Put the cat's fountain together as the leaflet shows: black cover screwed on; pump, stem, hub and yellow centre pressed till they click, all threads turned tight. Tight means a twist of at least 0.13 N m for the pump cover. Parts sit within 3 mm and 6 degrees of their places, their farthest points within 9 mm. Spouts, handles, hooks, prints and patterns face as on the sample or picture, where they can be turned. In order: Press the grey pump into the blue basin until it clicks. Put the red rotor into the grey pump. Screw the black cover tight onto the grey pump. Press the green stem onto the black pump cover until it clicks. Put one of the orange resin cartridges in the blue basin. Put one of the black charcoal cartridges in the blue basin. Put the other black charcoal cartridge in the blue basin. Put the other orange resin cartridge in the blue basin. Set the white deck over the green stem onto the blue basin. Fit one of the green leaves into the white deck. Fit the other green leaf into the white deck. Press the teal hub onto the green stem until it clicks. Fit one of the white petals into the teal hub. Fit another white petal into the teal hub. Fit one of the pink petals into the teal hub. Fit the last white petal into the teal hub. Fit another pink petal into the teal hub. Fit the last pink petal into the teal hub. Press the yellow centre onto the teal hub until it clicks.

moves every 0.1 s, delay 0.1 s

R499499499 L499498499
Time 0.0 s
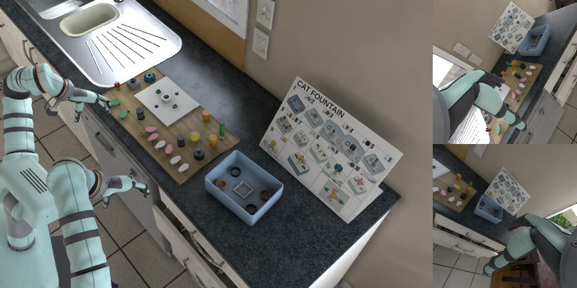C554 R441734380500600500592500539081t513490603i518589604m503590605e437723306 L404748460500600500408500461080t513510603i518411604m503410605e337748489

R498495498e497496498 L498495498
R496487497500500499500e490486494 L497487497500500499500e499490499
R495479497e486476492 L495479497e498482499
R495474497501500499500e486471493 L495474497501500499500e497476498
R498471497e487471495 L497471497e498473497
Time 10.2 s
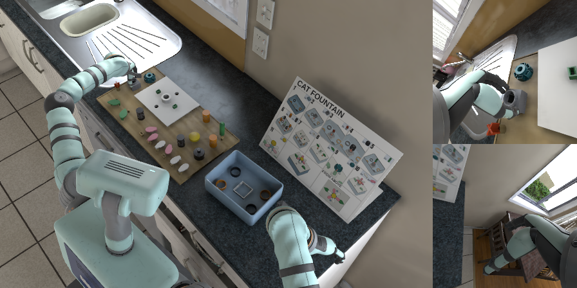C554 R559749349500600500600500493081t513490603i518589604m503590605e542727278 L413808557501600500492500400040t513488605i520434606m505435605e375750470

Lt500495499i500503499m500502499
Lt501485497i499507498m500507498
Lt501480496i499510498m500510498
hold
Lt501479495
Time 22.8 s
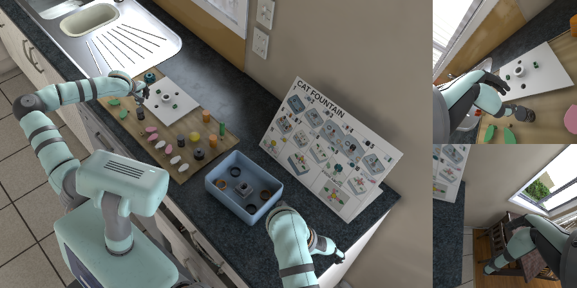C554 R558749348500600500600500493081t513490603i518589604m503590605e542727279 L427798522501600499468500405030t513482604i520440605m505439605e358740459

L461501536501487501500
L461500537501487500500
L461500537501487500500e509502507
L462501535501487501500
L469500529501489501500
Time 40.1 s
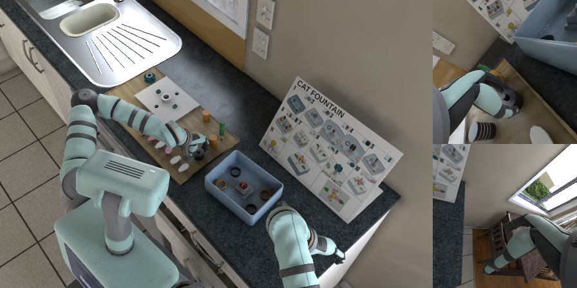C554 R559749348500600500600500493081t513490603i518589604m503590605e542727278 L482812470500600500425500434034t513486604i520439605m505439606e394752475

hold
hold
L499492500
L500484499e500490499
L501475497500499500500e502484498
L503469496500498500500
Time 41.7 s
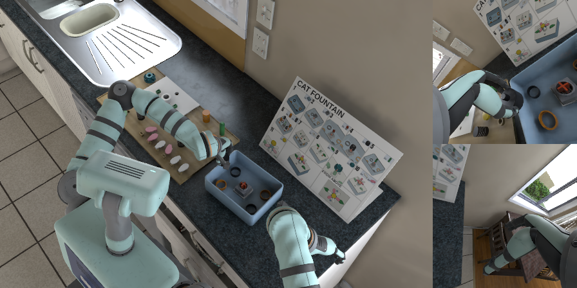C554 R559749348500600500600500493081t513490603i518589604m503590605e542727278 L506791449501600501454501411033t512486604i521440605m506440605e431733465

L527507472500487499500i498509498
L520510479500490499500
L512512487500494499500
L505512493500497499500
L501507498t501482496i499508498m500510497
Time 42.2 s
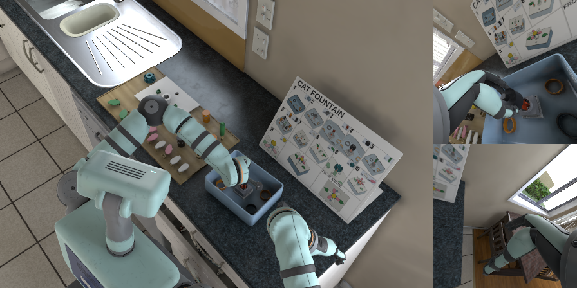C554 R559749348500600500600500493081t513490603i518589604m503590605e542727279 L520796435502600502475503403033t513486604i520440605m505440605e453732450

Lt500485498i500506499m501508498
hold
hold
Lt501485497
hold
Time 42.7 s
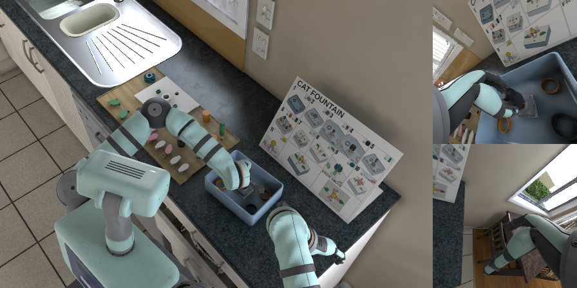C554 R559749348500600500600500493081t513490603i518589604m503590605e542727278 L521798434502600502476503403034t512486605i520440605m506439606e454733449

L498498500
hold
hold
L498500500499500501500
L498502500498500502500
L498504500
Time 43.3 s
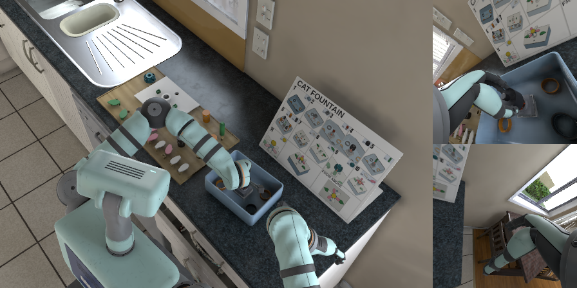C554 R559749348500600500600500493081t513490603i518589604m503590605e542727278 L521798434502600502476502403034t512486604i520439605m506439606e454733449

L499505500
L499508500
L498510500
L498508499
L498505500
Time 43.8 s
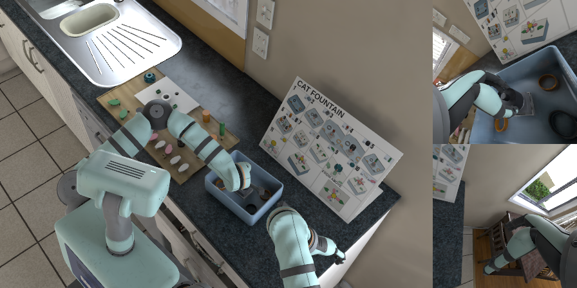C554 R559749348500600500600500493081t513490603i518589604m503590605e542727278 L521803434500600501476501403034t512486604i520439605m506439606e455736449

Lt502484497i499507499m499509497
Lt502482497i498508499m499510497
Lt502480496i498509498m499511497
Lt502479495i499510497m499511496
L498501500499502501500
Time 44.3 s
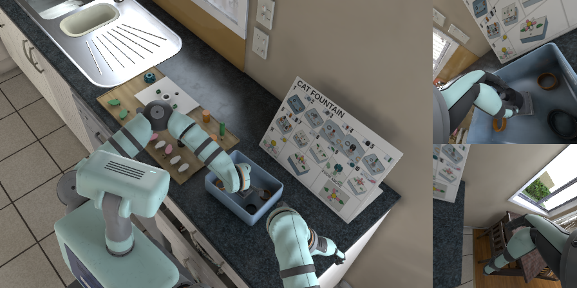C554 R559749348500600500600500493081t513490603i518589604m503590605e542727279 L521804434501600501476501403033t513486604i520440605m505439605e455736450

L498501500499510501500i499509498
L498501500500521500500
L498501500500534500500
L498501500499544500500
L498501500499548500500
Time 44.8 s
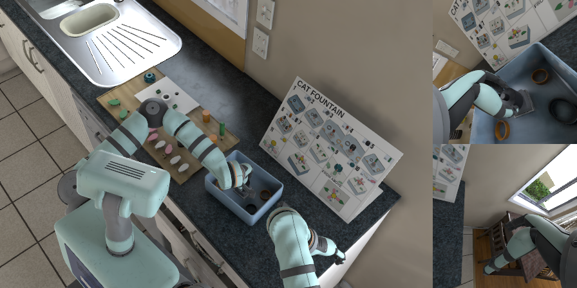C554 R559749348500600501600500493081t513490603i518589604m503590605e542727279 L521804434500600500447500415033t514486604i520439605m505440605e449741457

L498501500500549500500
L498501500500549500500
L498501500500549500500t499480496i499510498
L498501500499549499500
L498501501499549499500
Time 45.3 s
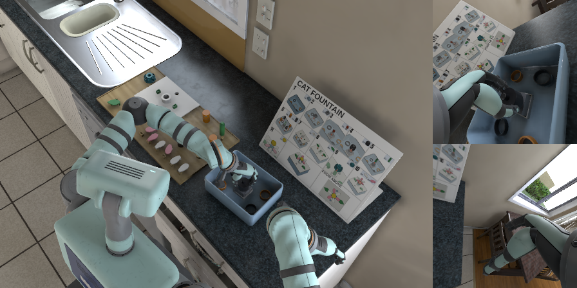C554 R559749348500600501600500493081t513490603i518589604m503590605e542727278 L521804434499600501400499490033t514485604i520439605m505440605e434754469

L498501502500549500500
L498501502500549500500
L499501501499549500500
L499500501499549500500
L499500500500549500500
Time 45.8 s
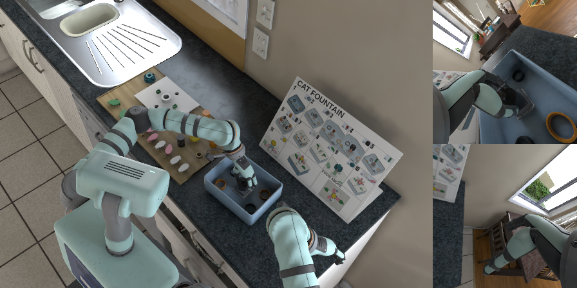C554 R559749348500600501600500493081t513490603i518589604m503590605e542727278 L521804434500600501433499574033t513486604i520440605m505440605e436765468

L499500500500549500500
L499500500500549500500e542500467
L499500500500548500500
L499500499500539500500t499479495m501510497e534498464
L499499499500528500500e526509468
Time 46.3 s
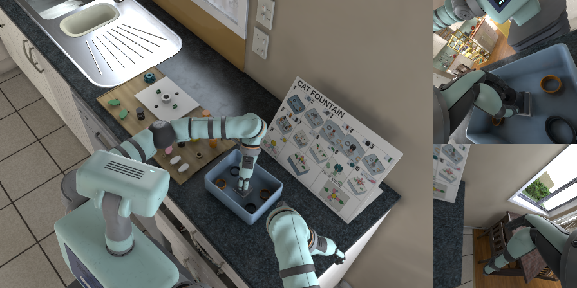C554 R559749348500600500600500493081t513490603i518589604m503590605e542727278 L521804434500600500518500598033t513486604i520440605m505440605e456765453

L499500500501515500500
hold
hold
hold
Lt500484497i499507499m499508498e503505495
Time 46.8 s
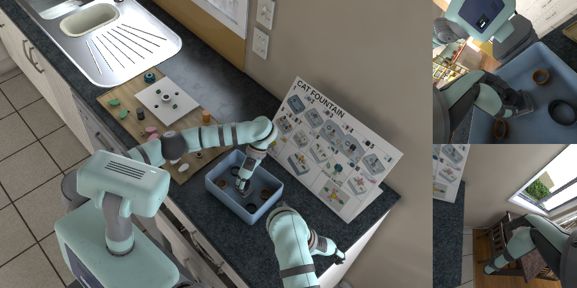C554 R559749348500600500600500493081t513490603i518589604m503590605e542727279 L521804434500600500543500590033t512486604i520440605m506439605e463767445

L499499500t500495499i500503499m500503499
L499498501t500501500i500499500m501500500
L499498502500499499500t500501500m500499500
L499498501500490499500t500502500i500499500m500499500
L498498500500478500500t500502500i500498500m500498500
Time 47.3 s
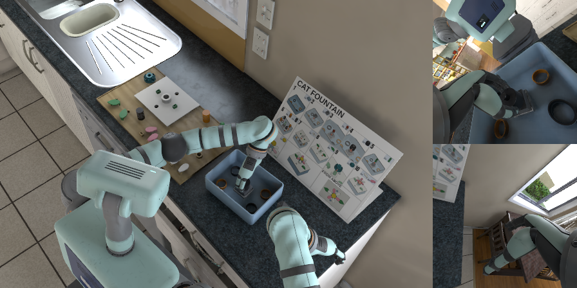C554 R559749348500600500600500493081t513490603i518589604m503590605e542727278 L521804435500600500542500591037t512487604i521438605m507437605e463769445

L498498500500464500500t500505500i499494500m500494500
L498498500500454500500i499493500m499493500
L498499500499450499500t500502500m499495500e466530523
L498499500499449499500i500498500m499498500
L499498500499449500500t501500500
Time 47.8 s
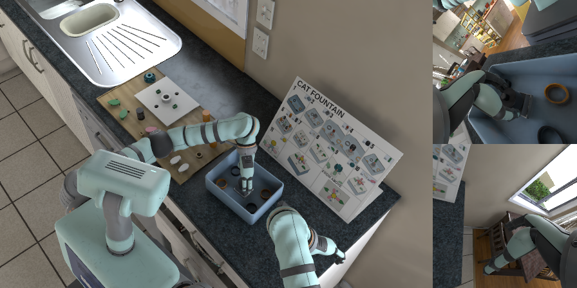C554 R559749348500600500600500493081t513490603i518589604m503590605e542727278 L521804435500600501473499596048t512492604i520431605m506430606e449781456

L499498500500450499500
L498499500500450499500
L498499500499450499500
L499499500499449500500e494495505
L499498499500449500500
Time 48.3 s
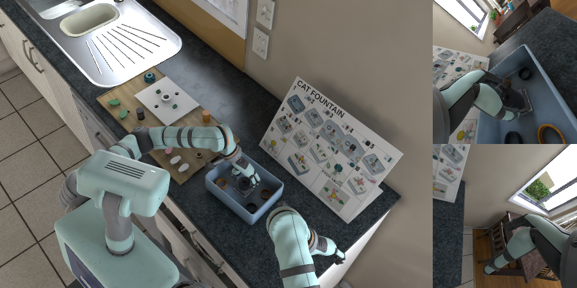C554 R559749348500600500600500493081t513490603i518589604m503590605e542727278 L521804435500600501405500532049t513492604i520430605m505430606e434785464

L499498499500449500500
L499498500500449499500e521484493
L499498500500449499500
L499498499500449500500
L499499499500448500500
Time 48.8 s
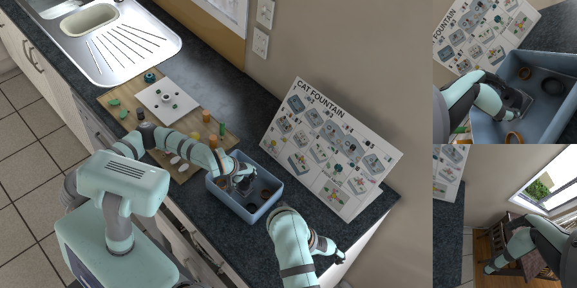C554 R559749348500600500600500493081t513490603i518589604m503590605e542727278 L521804435500600500420500440049t513492604i520430605m505430606e442777462

L499499499500450500500e533449479
L499498500500456500500e529438475
L498498499500461501500e526420463
L498498499500464501500e524416447
L498495502500468500500e519440444
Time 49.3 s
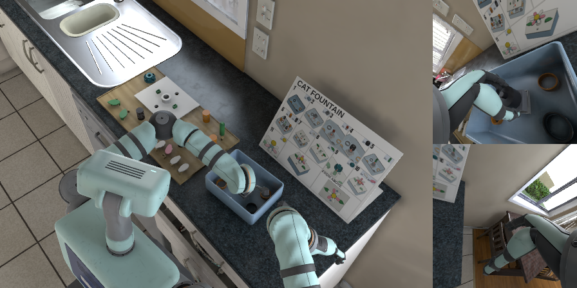C554 R559749348500600500600500493081t513490603i518589604m503590605e542727279 L521805434499600500495500400049t513492604i520430605m505430606e458745449

L499493503500476499500e514466454
L499496502500487499500
hold
hold
Lt500496500i500504500m500504500
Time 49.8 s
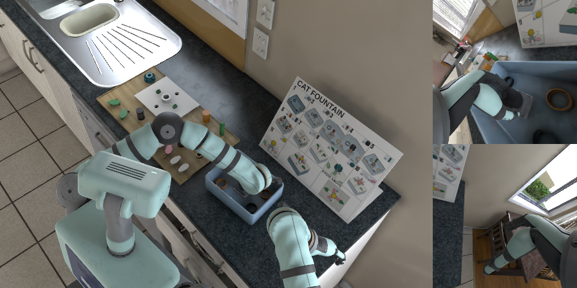C554 R559749348500600500600500493081t513490603i518589604m503590605e542727279 L521804435500600500532500405049t513492604i520430605m505430606e464727431

Lt500495500i500505500m500505500
Lt500495500i500505500m500505500
Lt500495500i500505500m500506500
Lt500496500i500502500m500506500
Lt500496500i500499500m500501500
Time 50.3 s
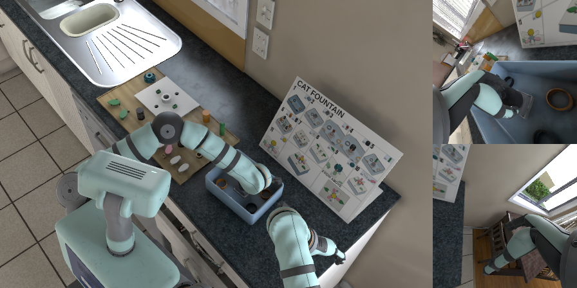C554 R559749348500600501600500493081t513490603i518589604m503590605e542728279 L521804435500600500532500405038t513486604i520435605m505435606e464727431

Lt500496500i500503500m500503499
Lt501488498i499507499m500506498
Lt501481495i499511498m500510496
Lt501481495m500511497
Lt501480495i499511498m500512497
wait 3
L499500500
L499502500500502500500
L498502499500511500500
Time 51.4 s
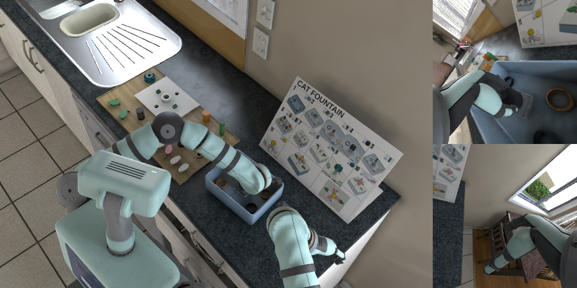C554 R559749348500600500600500493081t513490603i518589604m503590605e542728279 L521804435500600500532500405033t513484604i521438605m505438605e464727431

L498502500500522500500
L499502500500536500500
L499502500499546500500
L498502500499550500500
L498502500499552500500
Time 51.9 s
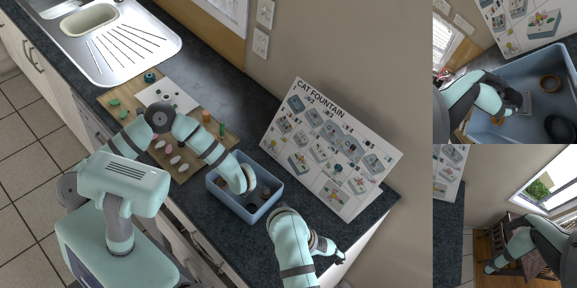C554 R559749348500600501600500493081t513490603i518589604m503590605e542727279 L521804435500600500481500402033t513484604i521438605m505438605e457727442

L499502500499552500500
L498502500500551500500
L498502500500551500500
L498502500499552500500e470523525
L498502500499552500500
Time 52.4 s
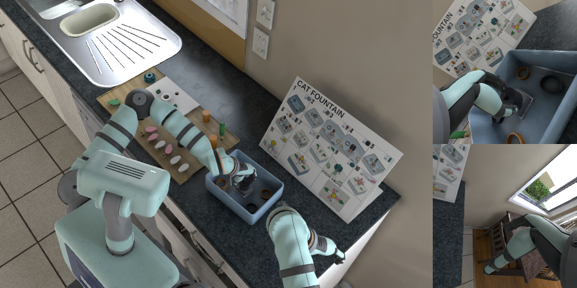C554 R559749348500600501600500493081t513490603i518589604m503590605e542728279 L521805435499600501408500461033t513484604i521438605m505438605e439738463

L498501500500551499500
L498501501500552499500
L499501501499551500500
L499501501499551500500
L499501501499552500500
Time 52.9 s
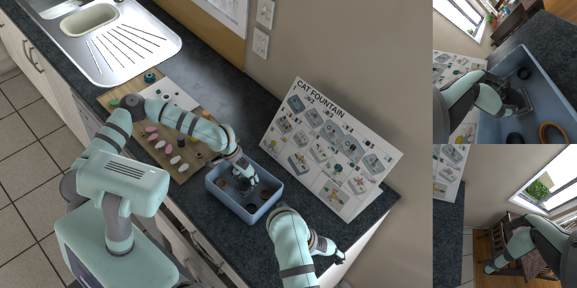C554 R559749348500600501600500493081t513490603i518589604m503590605e542727278 L521805434500600501416499554033t513484604i521438605m505438605e433752469

L499501500500552500500
L499501500500552500500e540519473
L499500500500552500500e544521464
L498500500500550500500e544516458
L498501500500540500500
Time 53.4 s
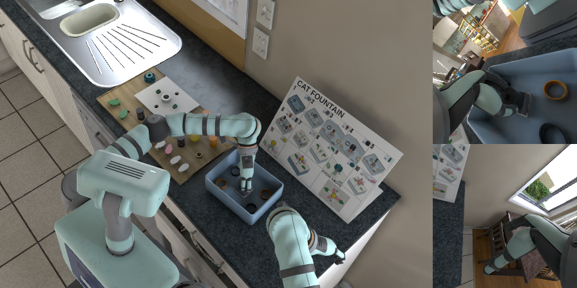C554 R559749348500600500600500493081t513490603i518589604m503590605e542727279 L521805435500600500499500600033t513484604i521438605m505438605e452765457

L498500500501529500500e527504467
L498500500501516500500
hold
L498501500501501500500
hold
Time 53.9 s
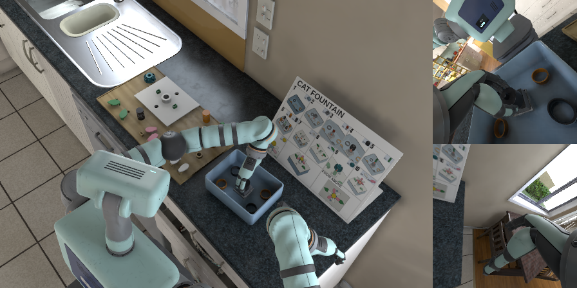C554 R559749348500600500600500493081t513490603i518589604m503590605e542727279 L521805435500600499543500590033t513484604i521438605m505438605e463767445

L498500500t501484497i498508499m500508498
Lt500495499i499503499m500503499
L498499500t500501500i500499500m500499500e503504497
L499498501t500501500i500499500m500499500e503505495
L499498501500498500500t500501500i500498500m500498500
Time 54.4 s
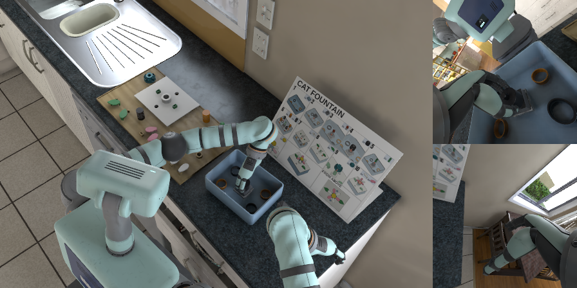C554 R559749348500600500600500493081t513490603i518589604m503590605e542727278 L521805435500600500543500590036t514486604i521436605m505437605e463768444

L498498500500489500500t500502500i500498500m500498500
L498498500500478500500t500505500i500495500m500494500
L498498500500465500500t499505500i500495500
L498498500500454500500i499497500
L497499500500450499500
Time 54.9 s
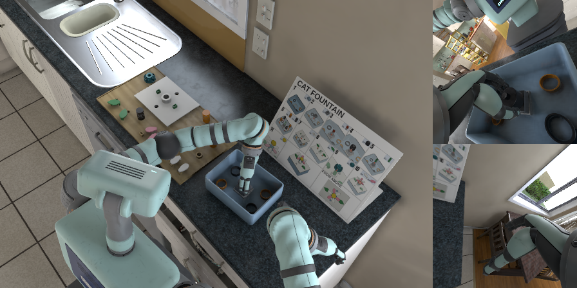C554 R559749348500600501600500493081t513490603i518589604m503590605e542727279 L521804435499600501502499600047t513490604i521430605m505431606e457775451

L498499500500449499500
L499498500499449499500
L499499500499449499500
L498499500500450500500
L498499500500450500500e485501508
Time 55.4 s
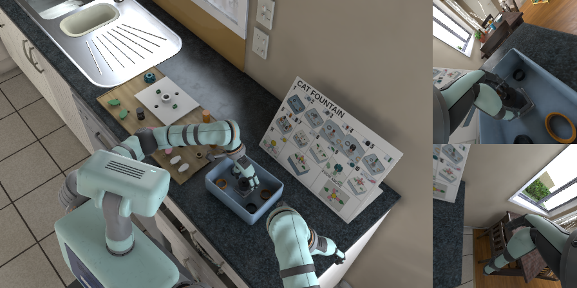C554 R559749348500600501600500493081t513490603i518589604m503590605e542727278 L521805435499600501418499558048t513491604i520430605m505430605e438785462

L499499499499449499500
L499499499499449499500
L499498500500449500500e513487497
L499498500500449500500
L499498500500449500500
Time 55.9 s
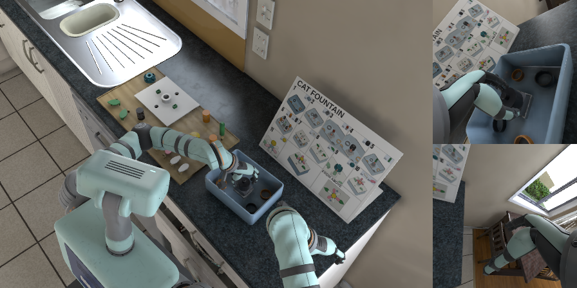C554 R559749348500600500600500493081t513490603i518589604m503590605e542727278 L521805435499600500406499465048t513491604i520430605m505430605e437781464

L499498499500449500500
L499498500500449500500
L499498500501450500500e533451479
L499498499501455500500e530441475
L498498498500462501500e525422465
